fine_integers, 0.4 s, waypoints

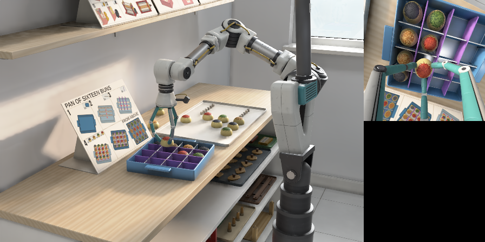R 502 158 84, 0 0 -100, 2 100 0, 40, tips 0 -28 199, 22 13 199, -23 13 199. Base. Camera -609 1709 821, 53 -79 -33, -83 -55 0
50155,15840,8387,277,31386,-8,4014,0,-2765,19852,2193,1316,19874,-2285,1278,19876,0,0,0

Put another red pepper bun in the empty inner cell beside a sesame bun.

50388,16139,6193,268,31382,-8,2502,0,-2299,19754,1602,1037,19704,-1604,876,19692,-3,21,-1
